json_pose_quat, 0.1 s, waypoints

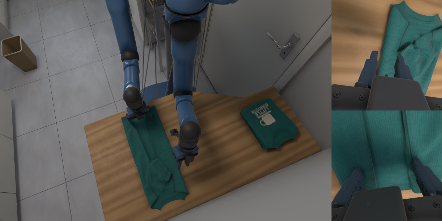R 350 178 20, 3 8 -100, 92 -39 0, 94. L 377 501 90, 33 18 -92, 89 -38 25, 34. Base. Camera 520 592 987, -28 -33 -90, -71 70 -4
{"right": {"position": [0.350, 0.178, 0.020], "rotation": [0.024, -0.832, -0.554, -0.035], "gripper": 0.094}, "left": {"position": [0.377, 0.501, 0.090], "rotation": [0.020, 0.808, 0.557, 0.193], "gripper": 0.034}, "base": [0.000, 0.000, 0.000]}

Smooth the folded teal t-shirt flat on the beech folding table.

{"right": {"position": [0.338, 0.147, 0.015], "rotation": [0.025, -0.832, -0.554, -0.036]}, "left": {"rotation": [0.021, 0.808, 0.556, 0.194]}}
